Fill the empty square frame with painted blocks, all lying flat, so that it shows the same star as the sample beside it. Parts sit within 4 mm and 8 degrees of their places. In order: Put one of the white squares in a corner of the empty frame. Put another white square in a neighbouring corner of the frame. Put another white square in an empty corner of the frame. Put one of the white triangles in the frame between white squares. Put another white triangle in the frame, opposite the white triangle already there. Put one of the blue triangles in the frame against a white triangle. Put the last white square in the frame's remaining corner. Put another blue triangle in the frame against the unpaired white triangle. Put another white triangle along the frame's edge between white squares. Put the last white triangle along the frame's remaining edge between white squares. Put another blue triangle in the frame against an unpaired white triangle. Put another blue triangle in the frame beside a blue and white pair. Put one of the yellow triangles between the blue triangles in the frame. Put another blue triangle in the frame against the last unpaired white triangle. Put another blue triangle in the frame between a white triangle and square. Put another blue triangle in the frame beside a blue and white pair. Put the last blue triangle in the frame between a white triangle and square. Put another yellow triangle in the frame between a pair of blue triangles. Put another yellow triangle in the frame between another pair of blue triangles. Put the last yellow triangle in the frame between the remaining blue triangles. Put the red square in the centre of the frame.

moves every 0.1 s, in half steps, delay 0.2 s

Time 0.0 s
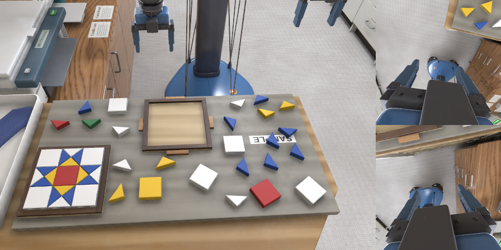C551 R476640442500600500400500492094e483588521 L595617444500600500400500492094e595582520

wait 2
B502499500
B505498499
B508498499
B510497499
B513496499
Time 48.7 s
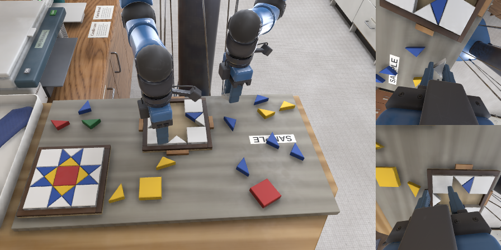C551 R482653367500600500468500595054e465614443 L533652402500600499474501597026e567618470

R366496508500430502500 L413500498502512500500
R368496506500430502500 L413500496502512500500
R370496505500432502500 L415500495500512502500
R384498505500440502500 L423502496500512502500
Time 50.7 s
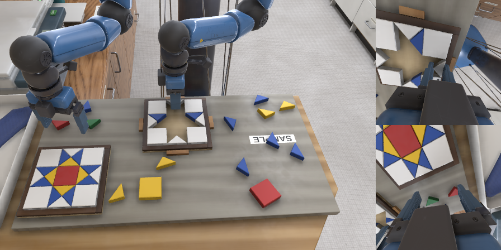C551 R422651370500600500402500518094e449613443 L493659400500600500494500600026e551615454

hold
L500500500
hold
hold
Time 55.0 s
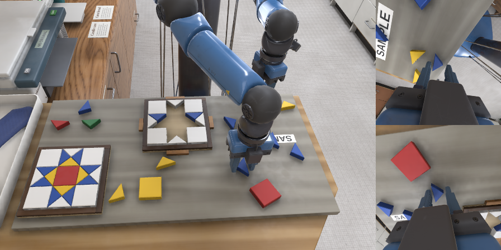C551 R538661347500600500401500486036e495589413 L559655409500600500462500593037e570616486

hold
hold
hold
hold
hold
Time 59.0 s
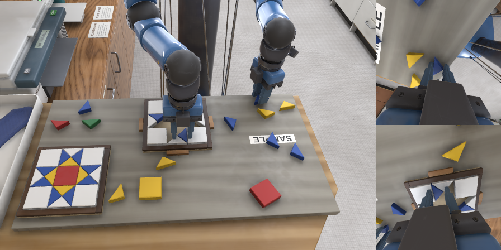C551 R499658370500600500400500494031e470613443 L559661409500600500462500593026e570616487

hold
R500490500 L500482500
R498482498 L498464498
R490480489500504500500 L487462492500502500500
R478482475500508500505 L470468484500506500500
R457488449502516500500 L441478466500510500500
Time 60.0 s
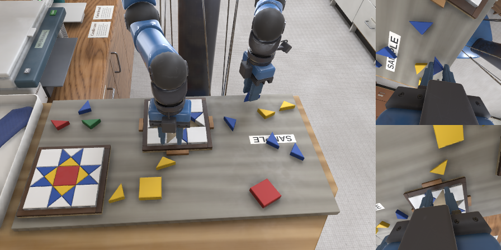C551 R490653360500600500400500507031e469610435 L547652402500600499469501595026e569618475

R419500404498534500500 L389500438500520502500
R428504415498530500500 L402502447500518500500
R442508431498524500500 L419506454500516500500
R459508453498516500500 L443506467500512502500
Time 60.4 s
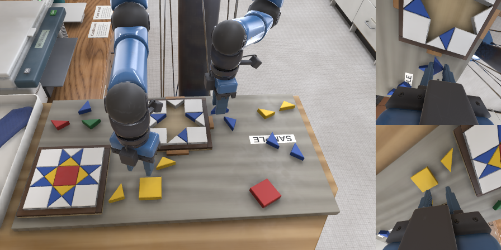C551 R475653340500600501404500528036e465601417 L525652390500600500483500598026e559616455

R476506471498510500500 L467504482
R492502487 L487502492498502502500
hold
hold
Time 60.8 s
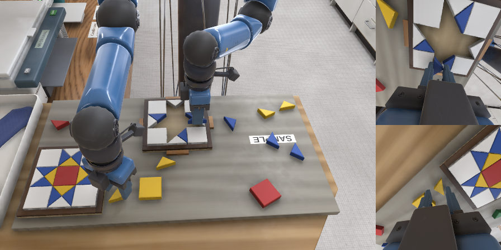C551 R463655326501600501410500544036e461592406 L509653381501600500493500600026e551613446

hold
hold
hold
R500506502 L500506500
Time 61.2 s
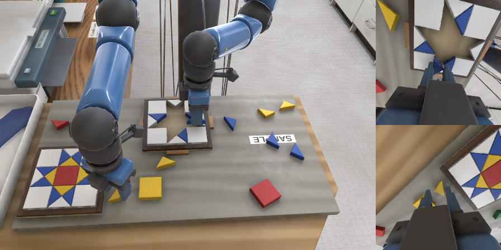C551 R463655326500600500410500544036e461592406 L508653381500600500493500600026e551613445

R503514506 L500512500
R503520506 L500516502
R500520502 L500516502
R500516500 L500512500
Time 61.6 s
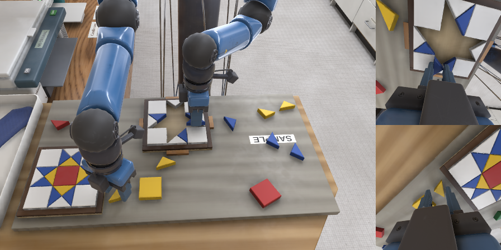C551 R463657327500600500410500544036e461592406 L508654381500600500493500600026e551613446

R500510500 L500506498
hold
hold
R500498500500500502486 L502500502500500500506
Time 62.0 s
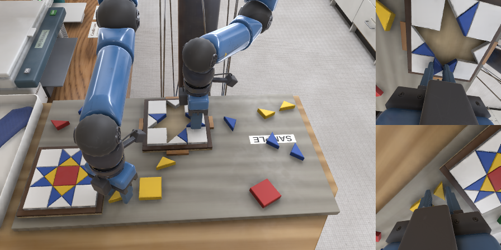C551 R463661327500600500410500544036e461592406 L508657381500600500493500600026e552613446

hold
L500500500
hold
hold
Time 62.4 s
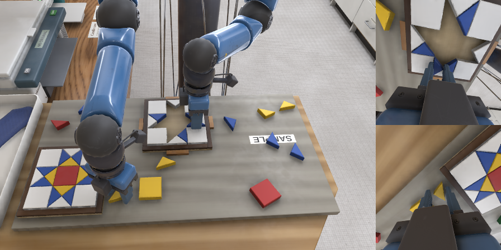C551 R463661327500600500410500544036e461592406 L509657381500600500493500600029e552613446

hold
hold
hold
R500482500 L500492500
R500466502 L502482500
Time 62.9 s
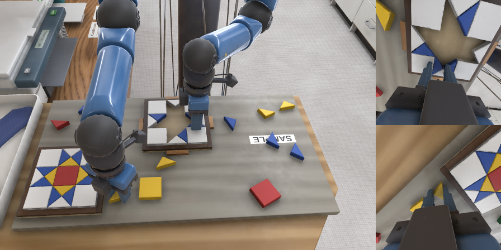C551 R463661327500600500410500544025e461592406 L508657381500600500493500600032e552613446

R508462511500498500500 L512480496500492500500
R517468524500494500500 L527484492500480500505
R532478546500488500500 L552490485500460500500
R547488564502484500500 L576494478500444500500
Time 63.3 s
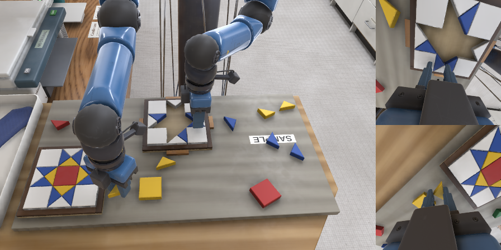C551 R464654328500600500410500543025e461593408 L510654380500600500489500599032e552613446

R557496579502480500500 L591496472500432500500
R562498585500478500500 L599498469500426500500
R564500586502478500500 L601500468502424498500
R564502586502478500500 L599500469502424498500
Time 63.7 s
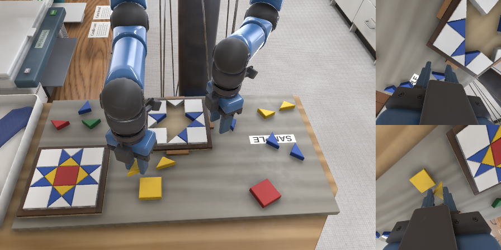C551 R474652343500600500405500531025e465603419 L527653374499600500447500585037e557614446

R562502587502476500500 L598500467500426498500
R562502587502476498500 L601500468498426498500
R564502586502478498500 L601500468500424498500
R564504586500478500500 L599502469500426498500
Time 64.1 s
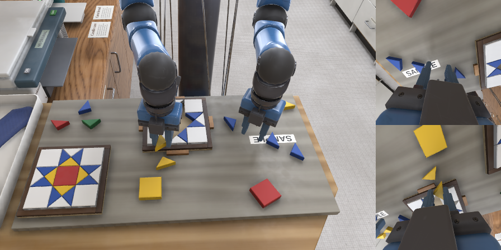C551 R488651362500600500401500514025e468611435 L550653367500600501409499541037e562614443

R554506575500480500500 L587506472500434498500
R544506561502484500500 L570508477500446498500
R532506542502488500500 L548506481500464498500
R518504526 L529506490500478500500
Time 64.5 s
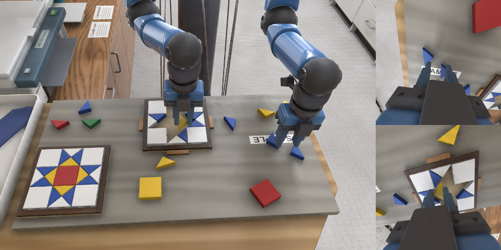C551 R500652377500600499400500500025e469615448 L568654361500600501400500494037e568613439

R508502511500498498500 L512502496
L502498500498498498500
hold
hold
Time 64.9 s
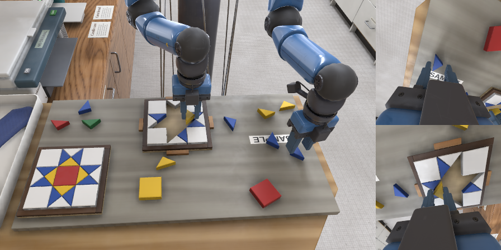C551 R505653384500600500400500494025e469616452 L575655359500600501403500475037e570612437

hold
R500506502 L500508500
R500512502 L498516500
R500516502 L498520500
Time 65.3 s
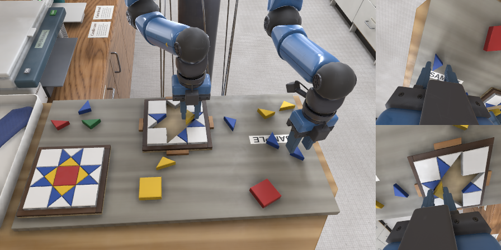C551 R505653384500600500400500494025e469616452 L575655359500600500403500475037e570612437

R500516500 L500520502
R500512500 L500516502
R502508502 L500510500
hold
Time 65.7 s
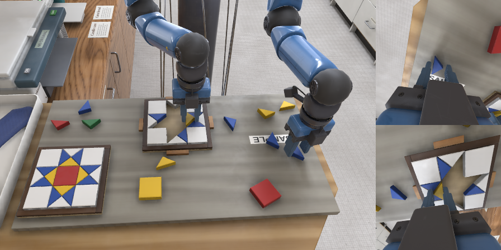C551 R505657384500600500400500494025e468616453 L575660359500600500403500475037e570612438

hold
R500500500500500500510 L500500500500500500486
R500500500500500500506
hold
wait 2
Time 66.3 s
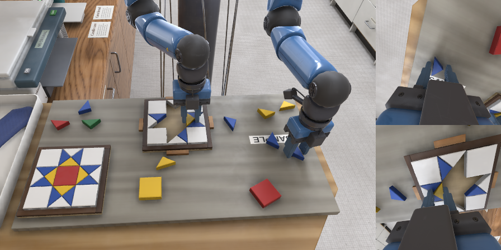C551 R505658384500600500400500494025e468616453 L575661359500600500403500475037e570612438

hold
hold
hold
R500490500 L500482500
R496482501 L498464502
